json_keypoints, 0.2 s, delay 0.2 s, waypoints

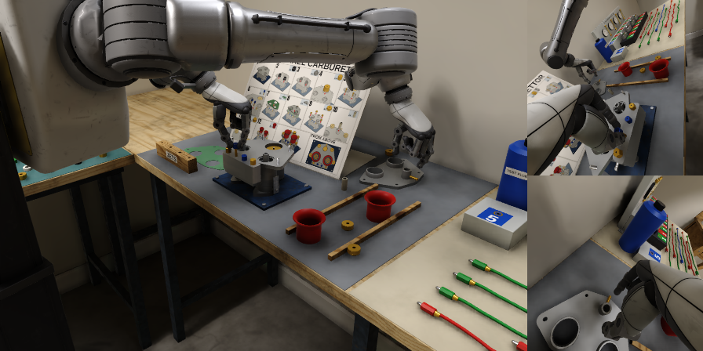R 741 -380 69, 8 18 -98, -15 -97 -19, 35, tips 13 16 134, 16 86 136, 6 47 80, -11 43 71. L 432 -74 131, 3 -3 -100, -57 82 -4, 1, tips 16 -38 134, 17 -61 135, 7 -49 68, -11 -47 60. Base. Camera -285 -764 537, 68 58 -45, 64 -77 -2
{"right": {"points": [731.2, -402.3, 186.6, 745.3, -353.9, 74.3, 736.9, -406.9, 63.7], "thumb": [12.8, 15.5, 134.1], "index": [16.0, 86.0, 135.7], "middle": [6.4, 46.8, 80.0], "ring": [-10.9, 43.4, 71.2]}, "left": {"points": [428.2, -70.3, 250.7, 425.5, -65.0, 130.4, 437.5, -82.3, 131.2], "thumb": [16.5, -37.7, 133.9], "index": [17.3, -61.1, 135.1], "middle": [7.3, -49.0, 67.5], "ring": [-10.7, -47.1, 60.1]}, "base": [0.0, 0.0, 0.000]}

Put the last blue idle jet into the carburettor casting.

{"right": {"points": [731.8, -402.0, 186.6, 745.1, -353.5, 74.2, 737.1, -407.7, 63.7], "thumb": [13.1, 15.5, 134.2], "index": [16.0, 86.1, 135.7], "middle": [6.3, 46.9, 79.4], "ring": [-10.9, 43.4, 71.3]}, "left": {"points": [428.2, -70.7, 234.8, 425.6, -65.6, 114.5, 437.2, -82.3, 115.2], "thumb": [15.5, -51.8, 128.8], "index": [19.1, -48.7, 130.4], "middle": [7.2, -48.4, 67.8], "ring": [-10.6, -46.4, 60.2]}}
